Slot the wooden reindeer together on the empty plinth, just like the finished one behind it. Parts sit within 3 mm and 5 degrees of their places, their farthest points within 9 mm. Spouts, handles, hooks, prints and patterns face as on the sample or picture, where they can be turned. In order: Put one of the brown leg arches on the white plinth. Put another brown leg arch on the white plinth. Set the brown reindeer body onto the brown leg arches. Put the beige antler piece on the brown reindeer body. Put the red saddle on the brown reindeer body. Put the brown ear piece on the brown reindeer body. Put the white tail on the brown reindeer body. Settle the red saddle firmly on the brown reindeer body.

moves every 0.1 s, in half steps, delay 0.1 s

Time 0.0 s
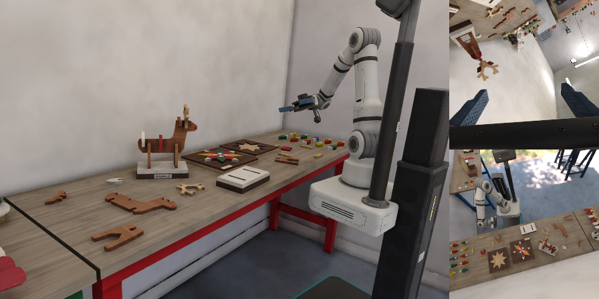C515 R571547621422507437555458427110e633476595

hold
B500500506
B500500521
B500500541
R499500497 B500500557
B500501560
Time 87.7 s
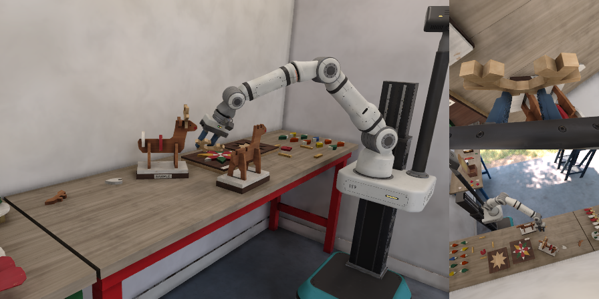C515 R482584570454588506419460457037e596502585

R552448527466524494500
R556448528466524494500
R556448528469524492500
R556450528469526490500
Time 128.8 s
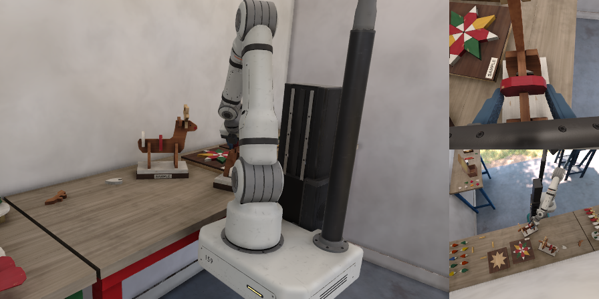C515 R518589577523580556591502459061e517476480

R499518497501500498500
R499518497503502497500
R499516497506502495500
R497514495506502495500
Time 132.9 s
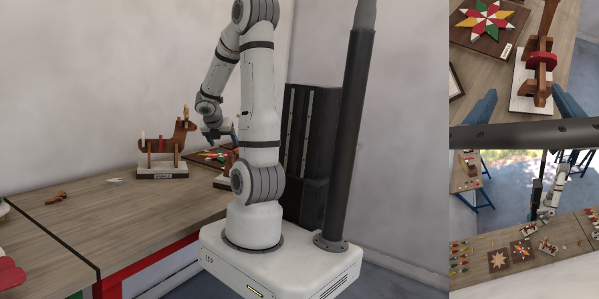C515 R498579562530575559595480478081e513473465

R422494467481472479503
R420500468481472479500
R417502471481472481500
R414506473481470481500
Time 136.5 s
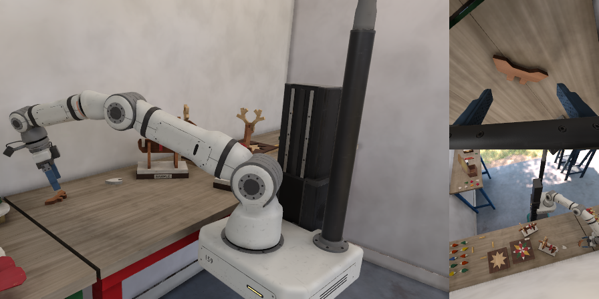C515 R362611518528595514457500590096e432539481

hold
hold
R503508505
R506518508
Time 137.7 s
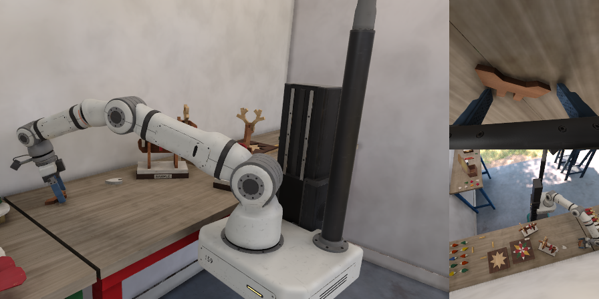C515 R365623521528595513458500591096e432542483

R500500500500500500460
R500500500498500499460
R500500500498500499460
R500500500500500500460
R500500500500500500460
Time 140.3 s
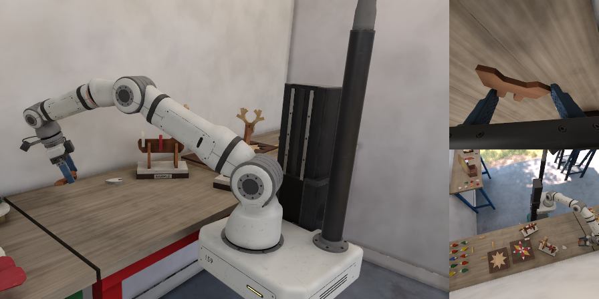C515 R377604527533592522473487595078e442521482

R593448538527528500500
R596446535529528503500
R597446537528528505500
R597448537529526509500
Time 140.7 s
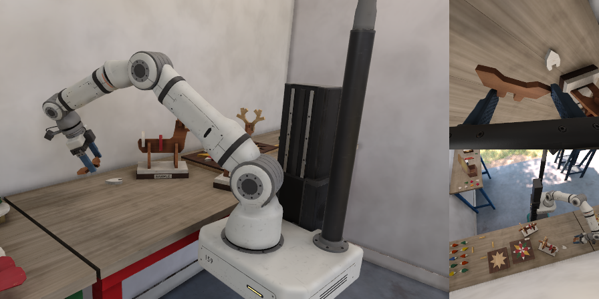C515 R395594534537587532492468595078e454505481

R597450537528526511500
R598450535527526513500
R597450537529524515500
R597450537527522519500
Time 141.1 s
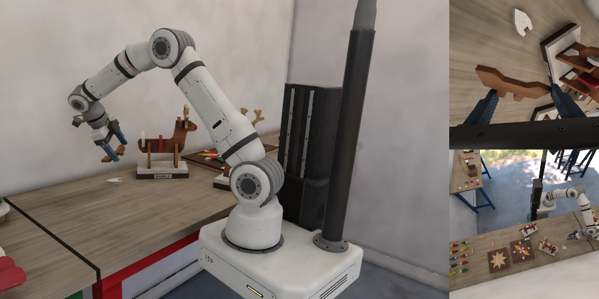C515 R415584542537583542512451586078e469491478

R597450537527522521500
R597450539527522521500
R596450541527520521500
R595450538527518521500
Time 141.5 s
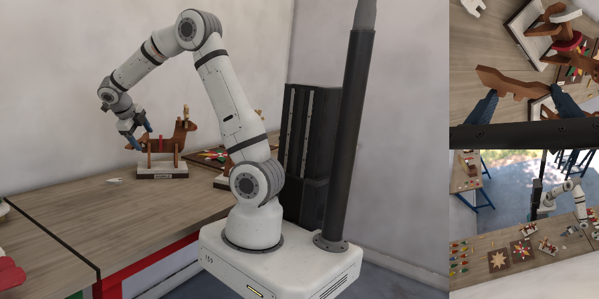C515 R434574550532579552532439573078e486481474

R597448537529518522500
R597450537529518520500
R599450540530518518500
R599454540532518519500
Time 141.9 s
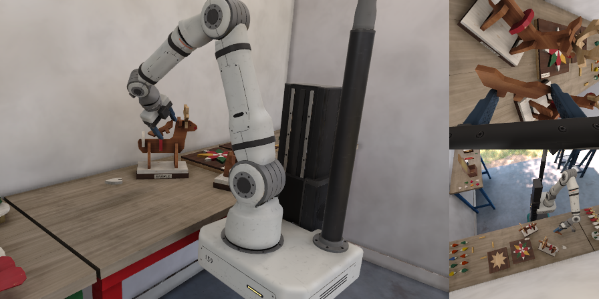C515 R454564557528572564549433555078e502475467

R601456540533520517500
R601460540531520516500
R601464540531520514500
R600470542531522514500
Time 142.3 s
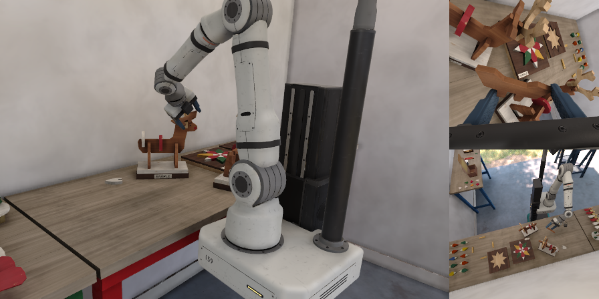C515 R474556565529561574564430533078e512473461

R600474542532524512500
R597484545530524512500
R596490547529524513500
R598498550529524513500
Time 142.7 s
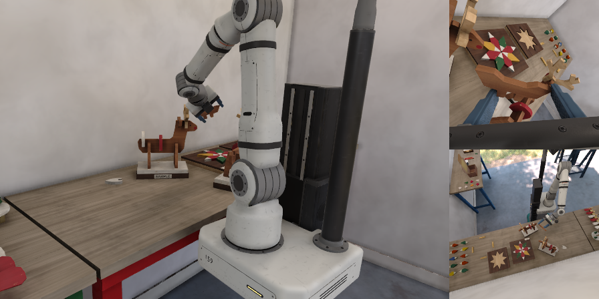C515 R494551574536547580573432507078e515473461

R597504552529526513500
R597514552529524515500
R597520552529524515500
R592524546526520517500
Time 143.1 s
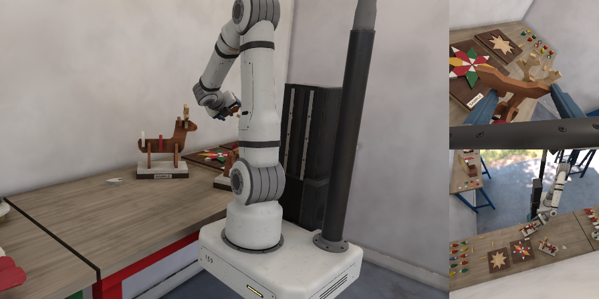C515 R513553584545536582579442482078e515474470

R581526542522518515500
R560522529517512512500
R540514519513508506500
R518506508
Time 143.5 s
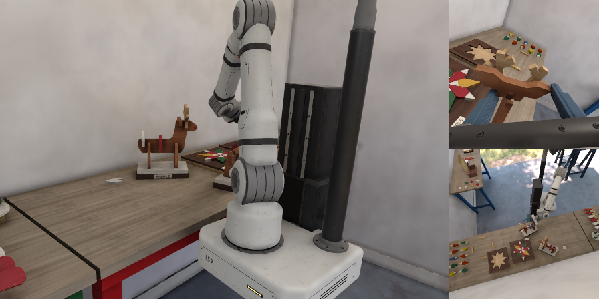C515 R528558592551529581581453466078e515476479

R506502502502502501500
hold
hold
R501504504
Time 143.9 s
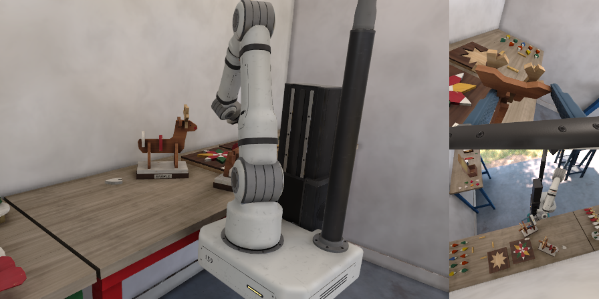C515 R530558592552527581581454464078e515477480

R502508507499500502500
R501514509
R502518507
R501522504498500499500
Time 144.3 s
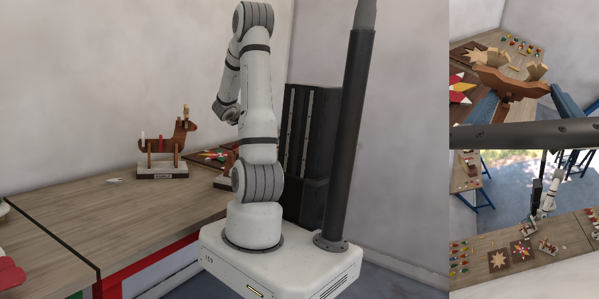C515 R530560593552528581581455464078e515477482

R499522502
R500516500
R501512498
R500508500
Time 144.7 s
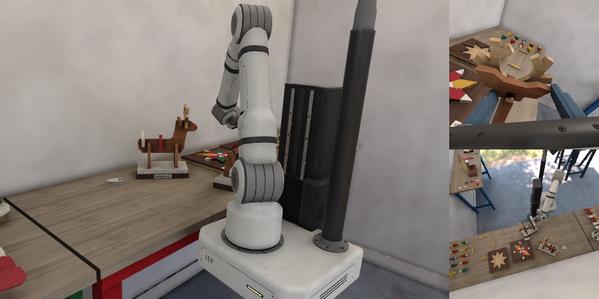C515 R530564594552529581581454464078e514478485

hold
hold
R500506500
R500510500
R500512500
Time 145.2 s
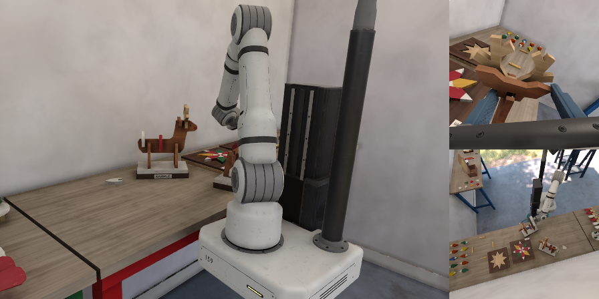C515 R530565594552529581581454464078e514479486

R500510500
R498508499
hold
hold
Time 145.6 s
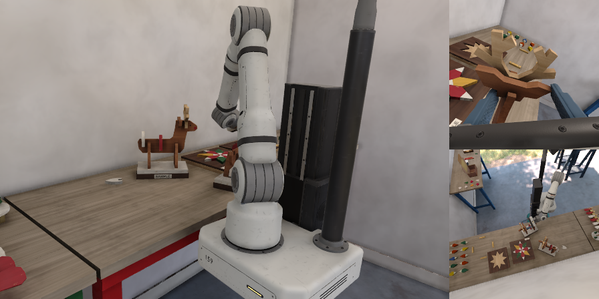C515 R530567594552529581581454464078e513479487

R500500500
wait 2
R500504500
R500510500
R500514500
R500514500
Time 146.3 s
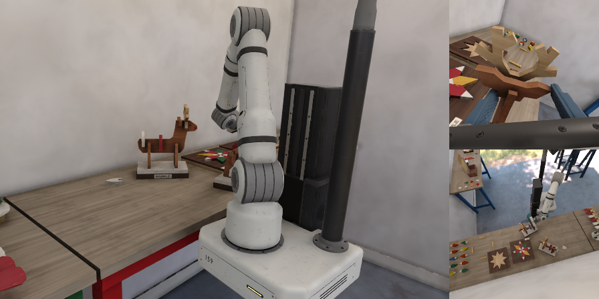C515 R530568593552529581581454464078e513480488

R498512499
R498510499
hold
hold
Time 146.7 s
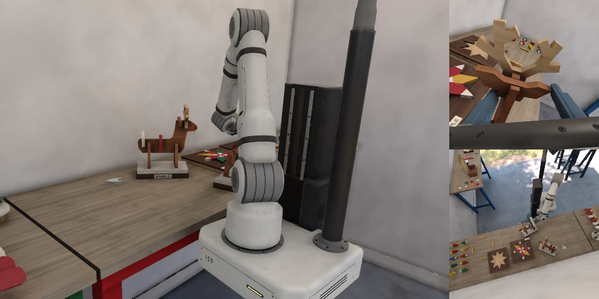C515 R530570593552528581581454464078e513480489

R499504497
hold
R499502497
R499502497498500499516
hold
R499502497
R499500497
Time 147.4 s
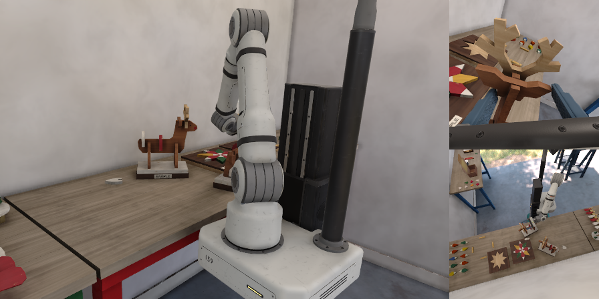C515 R530570593552529580581454464090e513480489

hold
hold
R498498499
R496496492
R489492482
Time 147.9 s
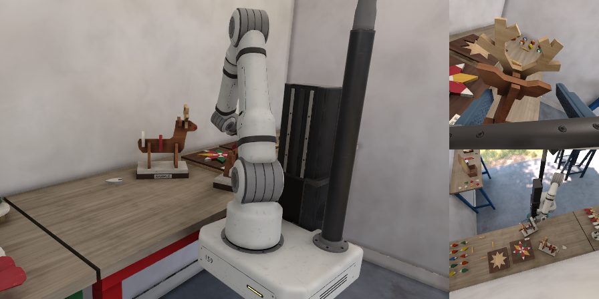C515 R530570593552529580581454464094e513480488

R479490468
R467488458496500499500
R458492455491496495500
R448498458486494491497
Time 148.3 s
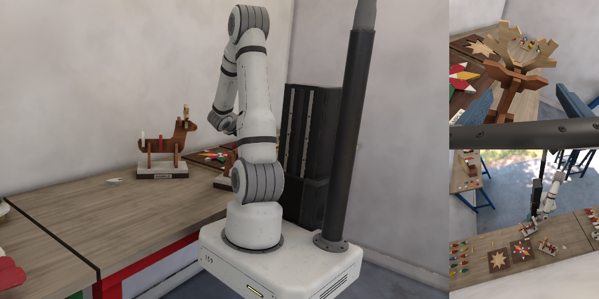C515 R524567585552530580581452466094e512478482

R441508467479490487500
R435514473472488483497
R434518477468484481500
R431520478468484481500
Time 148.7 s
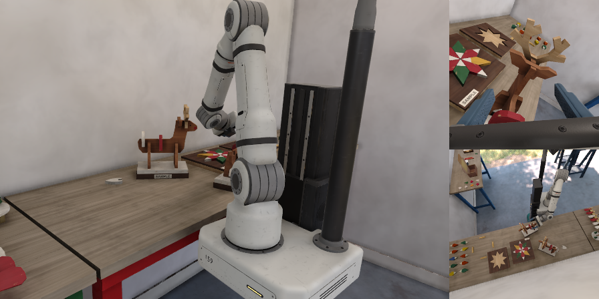C515 R513569580549537579578441479090e509477478

R431520478468482481500
R428520477468482481496
R428520477470480482500
R426520476470480482500
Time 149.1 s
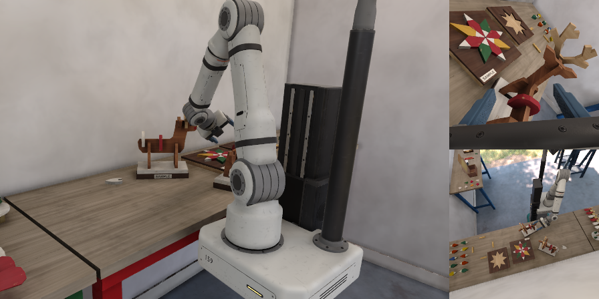C515 R499573575545548575570429502086e505477477

R426522476470478482500
R423520478470478482496
R421522477469478484500
R419522478469480484497
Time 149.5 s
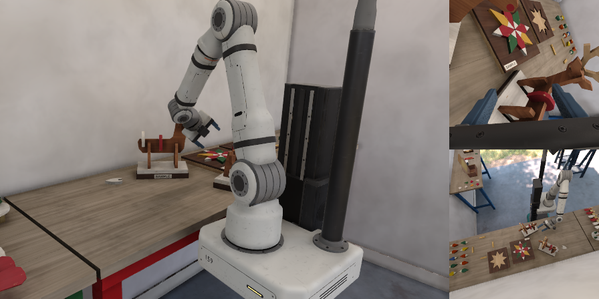C515 R484577570541557571559424527082e500478477

R417524478469480484500
R412526479470478482500
R410528478470478482500
R409528477470480482494
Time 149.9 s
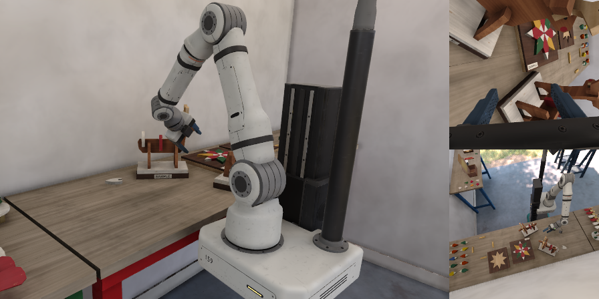C515 R465583565539568563542427553079e492481480

R404532478469480484500
R402534479469480484497
R400536479467480483500
R399538481468480481495
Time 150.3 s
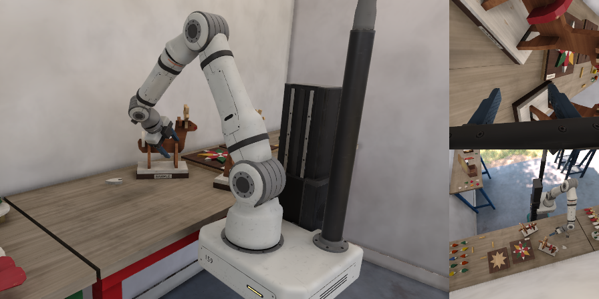C515 R448589562539575554527435570070e480488484

R401540481470480482500
R402540484470480482496
R406536487470480482500
R410534492470478482500
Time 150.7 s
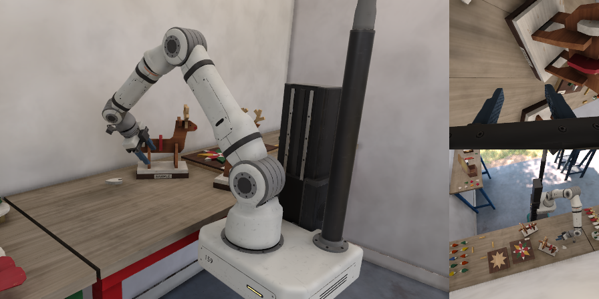C515 R428596558542580543509449586061e465499489

R417532497471476485500
R427528500471476487500
R434526504473476487500
R439524506472474489500
